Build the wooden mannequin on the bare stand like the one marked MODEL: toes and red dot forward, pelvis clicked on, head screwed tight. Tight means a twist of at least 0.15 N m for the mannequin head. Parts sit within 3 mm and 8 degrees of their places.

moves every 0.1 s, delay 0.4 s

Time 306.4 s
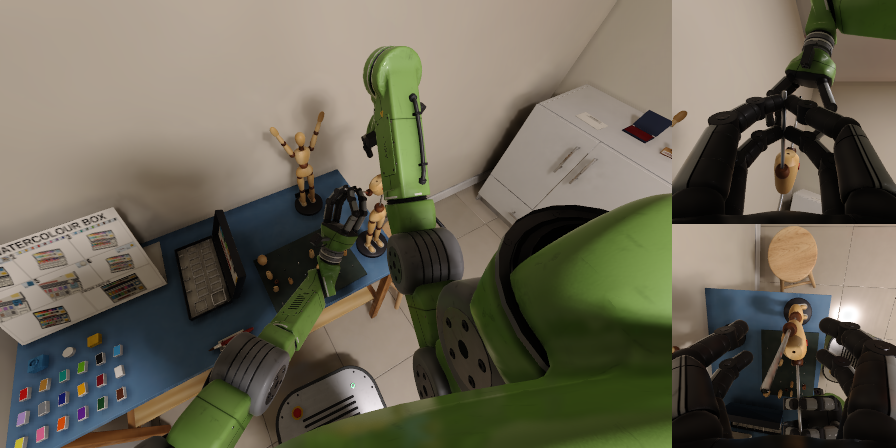C556 R530618377514596523555512417069t518457646i518543647m482543647r482457646e533597297 L509625357530429563575476438000t519507646i518492646m482493646r482507646e465623261 E477556

R507496504 L500493498
R510494507 L501493497500499500500
R514493510 L502493496500497500500
R516492512 L502494495500496500500
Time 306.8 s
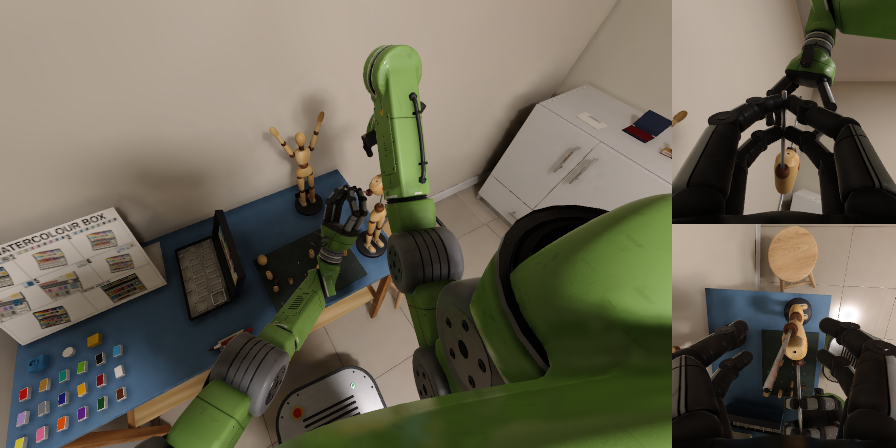C556 R531618377513596523555512417069t518457646i518543647m482543647r482457646e534597298 L509625357530429563575476438000t519507646i518492646m482493647r482507646e465623261 E477556

R518491513 L503494495501495500500
R519490514 L504496494501494500500
R520490514 L505494494500493500500
R520489515 L505494493500492500500
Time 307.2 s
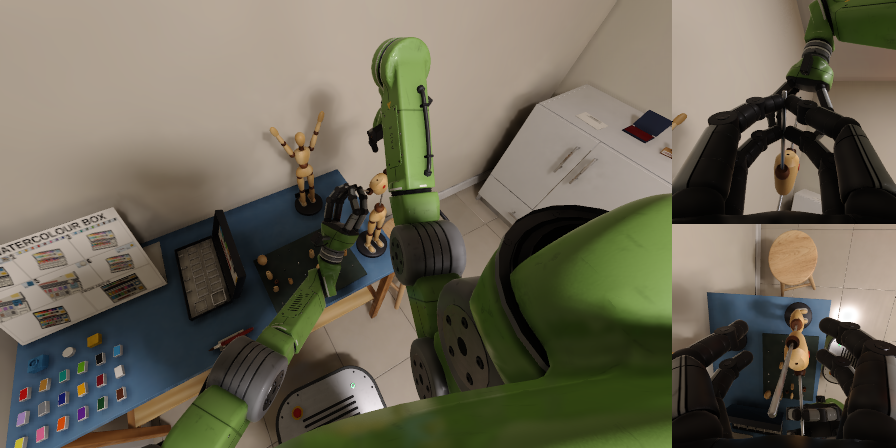C556 R535616381513596523555512417069t518457646i518543647m482543647r482457646e535595301 L509623357529429564576476439000t519507646i518492646m482493647r482507646e465622259 E477556

R520489514 L507493493499492501500
R519490514 L508492495498492502500
R517491513 L509490496497492503500
R516491511 L509490498495492504500
